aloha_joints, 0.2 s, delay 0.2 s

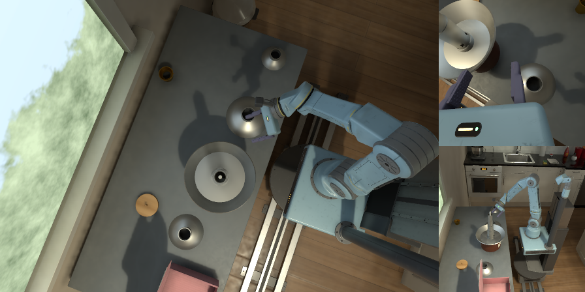R joints 30 7 -2 136 70 57 32, 460 -75 979, 69 46 -56, 55 -84 0, 72. Torso joints 412. Base. Camera 492 143 1950, 3 -10 -99, -94 -33 0
[0.518, 0.121, -0.033, 2.374, 1.227, 0.997, 0.552, 1.00, 0.412, 0.000, 0.000, 0.000]

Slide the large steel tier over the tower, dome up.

[0.653, 0.345, -0.049, 2.332, 1.255, 1.034, 0.315, 1.00, 0.412, 0.000, 0.000, 0.000]
